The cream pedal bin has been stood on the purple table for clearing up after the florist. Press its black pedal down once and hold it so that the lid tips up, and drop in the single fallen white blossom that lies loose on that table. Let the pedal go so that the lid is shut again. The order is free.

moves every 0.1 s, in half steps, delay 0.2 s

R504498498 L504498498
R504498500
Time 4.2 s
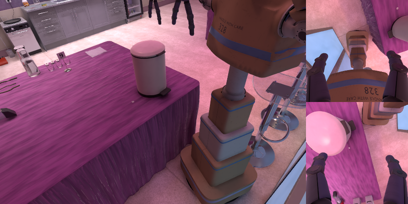C540 R495575514500600500535500407126t500426646i500574647e536502552 L523561433500600500465500594126t500575646i500426647e585499410

R498498502498502502500
R491502507495506505500
R485506512493510507500
R478510517489514509500e502516532
R470514518486518514500e505520542
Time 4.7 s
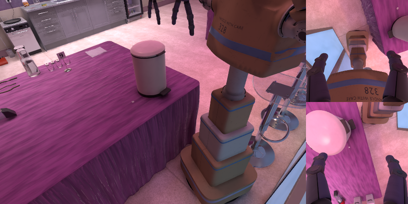C540 R494575515499600499534499406126t500426646i500574647e536503554 L523561432500600500465500594126t500575646i500426647e585499410

R466520518480522516500e506530552
R460524519476526517500e507540560
R458526517470530518500e506550564
R455530511464536516500e508562568
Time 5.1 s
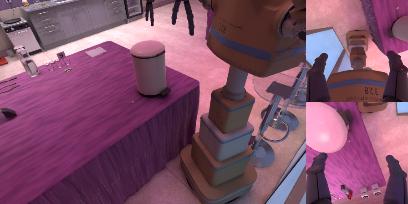C540 R486579519489599488521490403126t500426646i500574647e537508563 L523561433500600500465500594126t500575646i500426647e585499410

R452534504458540517500e508574570
R453534493452544516500e510586567
R455530481445546513500e512598565
R460526470437548509500e511610555
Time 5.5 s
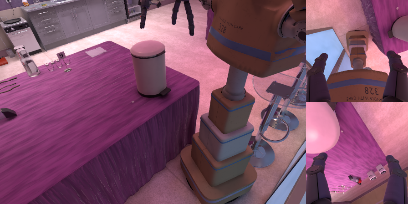C540 R476585521474592470501469405126t500426646i500574647e539521578 L523561433500600500465500594126t500575646i500426647e585499409

R463522458428552504500e509622545
R466512448421552499500e508632533
R473502441417552494500
R478494432408554487500
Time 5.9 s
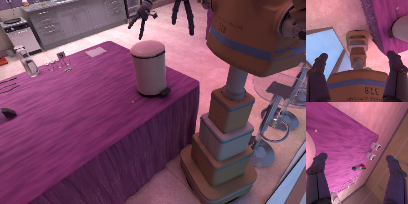C540 R464592515450566444471426439126t500426646i500574647e542544590 L523561433500600500465500594126t500575646i500426647e585499409

R485484427403552479500e498646480
R495476426398546472500e495640460
R502476433399544466500e496632446
R497494474413554462500e500608446 L506498499
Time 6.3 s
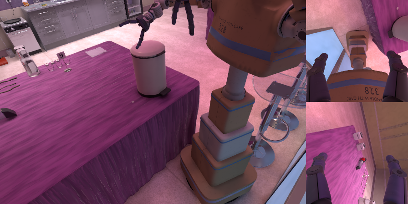C540 R458591501430531435451414513126t500426646i500574647e542574590 L523561433500600500465500594126t500575646i500426647e585499409

R488522536441564463500e508570463
R489548580461570462500e515548476
R503566594469572459500e517546476
R521580590473568455500e517548470
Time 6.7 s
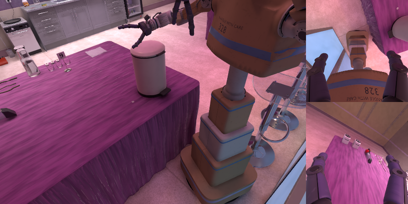C540 R455590497412516455453457577126t500426646i500574647e542596580 L523561432500600500465500594126t500575646i500426647e585499409

R538590570468564451500e515554460
R537570520459548459500e503558443
R520540467452528471500e491556427
R505512439452514486500e483546423
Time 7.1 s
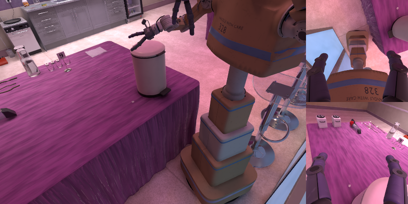C540 R459608516409541494489490599126t500426646i500574647e546606574 L523561433500600500465500594126t500575646i500426647e585499410

R500500434455508493500e481536428
R502498435459506493500e484530429
R507496437465506492500e486522433
R510496444471504493500e489516443
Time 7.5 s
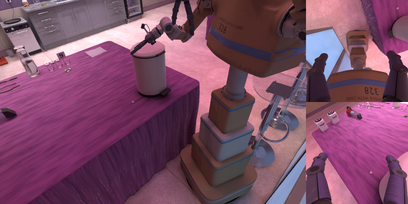C540 R461615505415552489504527596126t500426646i500574647e544617558 L523561432500600500465500594126t500575646i500426647e585499410

R511496452475502495500e490514449
R509496459481500496500e493512455
R508494467488500497500
R508494479492500497500
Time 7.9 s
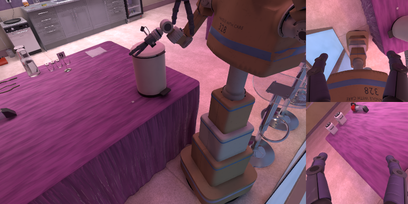C540 R462615493418552478508549587126t500426646i500574647e541621546 L523561433500600500465500594126t500575646i500426647e585499410

R507494491496500498500
hold
R506496497
hold
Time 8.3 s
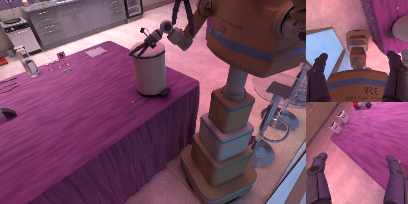C540 R463615488419553474509555583126t500426646i500574647e541622541 L523561433500600500465500594126t500575646i500426647e585499410

hold
hold
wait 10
R504500498e496502496 L504502498
R504508498e498512496 L504510498e498514500
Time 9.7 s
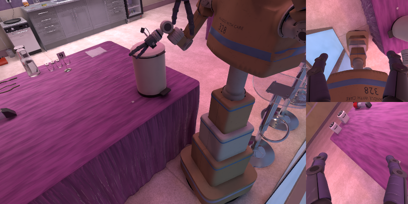C540 R463615488419553474509555583126t500426646i500574647e541622541 L523561433500600500465500594126t500575646i500426647e585499410

R504516498e502522496 L504520498e498522500
R506526497e502532496 L504528498e498532500
R506534497e502540496 L504536500e498540500
R504540498e509548487 L506542499e496544500
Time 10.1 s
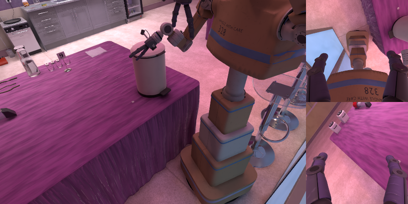C540 R463618488419553475510555583126t500426646i500574647e540624541 L523565433500600500465500593126t500575646i500426647e585501410

R504546500e521558471 L506548497e494544497
R506546497e519556474 L504548498e496544498
R504542498e512550482 L504544498e496544500
R504536500e501542494 L504540500e496542500
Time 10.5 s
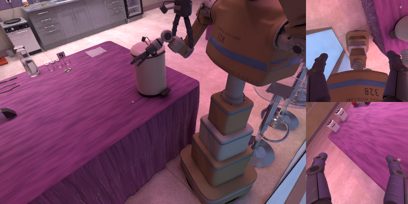C540 R463629488419553474509555583126t500426646i500574647e543635539 L523576433500600500465500594126t500575646i500426647e585510409

R504538498e502542496 L504540500e496542500
R504534498e496538500 L504536498e496542500
R504536498e500540496 L504536498e496542500
R504536498e498540498 L504536498e496542500
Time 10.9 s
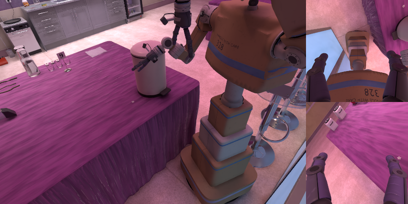C540 R463638488419553475510555583126t500426646i500574647e544645537 L523585433500600500465500594126t500575646i500426647e585519409

R504536498e502542496 L504538498e496542500
R506536499e498540500 L504538500e496544500
R506536499e500542496 L504540500e496544500
R504534498e498540498 L504538500e496542500
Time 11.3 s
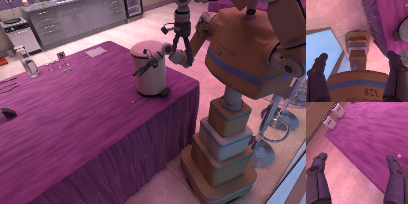C540 R463647488419553475510555583126t500426646i500574647e544654538 L523594433500600500465500594126t500575646i500426647e585528409

R504538498e500542496 L504538498e496542498
R504536498e494538503 L504536498e496542500
R504536498e496540502 L504538498e496542500
R504534500e498540500 L504538500e496542500
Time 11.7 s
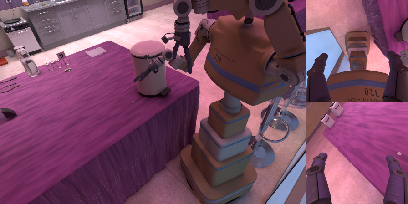C540 R463657488419553475510555583126t500426646i500574647e544663538 L523603433500600500465500594126t500575646i500426647e585537409

R506536497e498540500 L504538498e496542500
R504534498e496538502 L504534498e496540500
R504536498e498540500 L504538498e496542498
R504538498e498540500 L504540500e496542498
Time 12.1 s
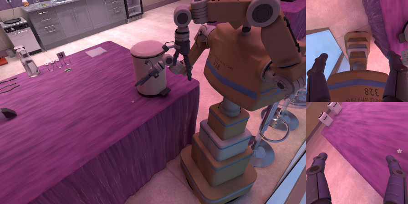C540 R463665488419552475510555583126t500426646i500574647e543671540 L523612433500600500465500594126t500575646i500426647e586546408

R504538498e498540500 L502540500e496542500
R504538498e498542500 L504538498e496542500
R504536498e496540504 L504538498e496544498
R504528498e486532514 L504532500e496542500
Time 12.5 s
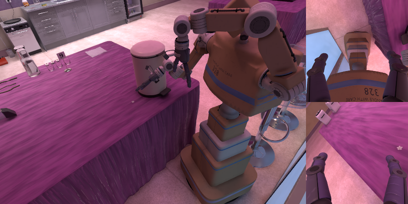C540 R463674488419553475510555583126t500426646i500574647e542680541 L523621433500600500465500593126t500575646i500426647e586554408

R506522499e478524519 L504524500e498540502
R506514497e487518510 L504516500e498528500
R504504498
hold
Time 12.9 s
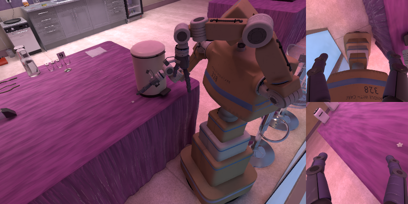C540 R463681488419552475509555583126t500426646i500574647e539687545 L523627433500600500465500594126t500575646i500426647e586563408

hold
R506498497
hold
Rt500501500i500499500
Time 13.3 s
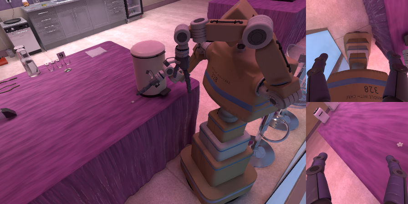C540 R463682488419552475509555583126t500426646i500574647e539688544 L523628433500600500465500593126t500575646i500426647e586564408

R494500501500500498500t500512500i500488500
R483510506497498490500e542544364
R471530513496500482500t500510499i500489499e539530334
R460546519498504480500t500507499i500490499e514500359
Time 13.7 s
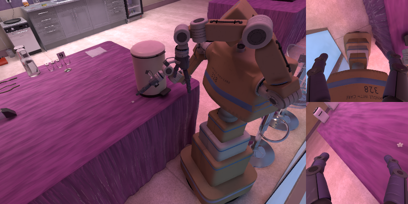C540 R461682489420554474510555583117t500433647i500566647e541690540 L523628433500600500465500594126t500575646i500426647e586564408

R454552522502510480500t500506500i500489500
R454550523502516482500t500506500i500488500
R456542523504520485500t500506500i500487498
R458538519507522487500t500507500i500488494
